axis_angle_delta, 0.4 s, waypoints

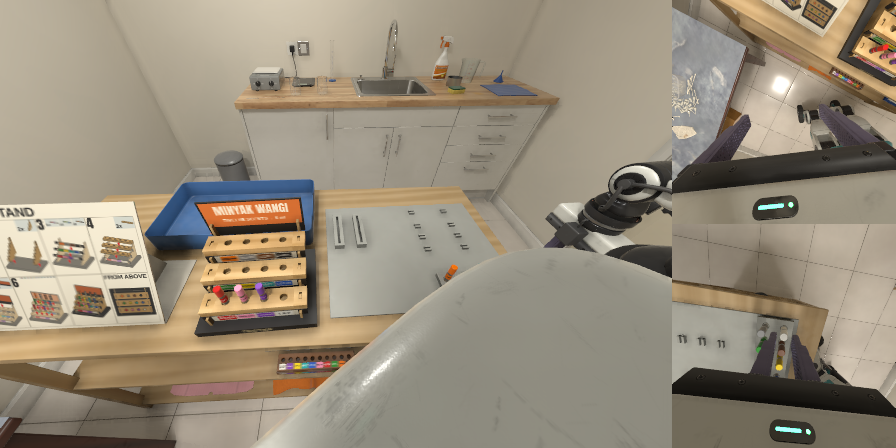R 76 -616 102, 0 0 -100, -84 55 0, 28. L 380 330 324, 0 0 -100, 0 -100 0, 128. Base. Head -37 45. Camera 135 -49 563, 56 -43 -71, -60 -80 0

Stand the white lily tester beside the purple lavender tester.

right position: 0.0 0.0 -3.4; rotation: -0.92 0.36 -0.17 0.1
base: 0.0 0.0 0.0
